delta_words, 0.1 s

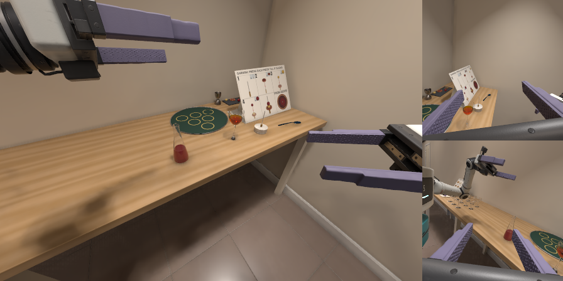R 206 174 198, -96 14 26, 25 -6 97, 86. L -70 15 305, 79 7 61, 60 -27 -75, 128. Base. Head 3 36. Camera 419, 0 59 80, 100 0 0

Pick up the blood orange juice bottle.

R left 39 down 21 away 30 tipnear 1 tipright 2 L right 0 tipaway 0
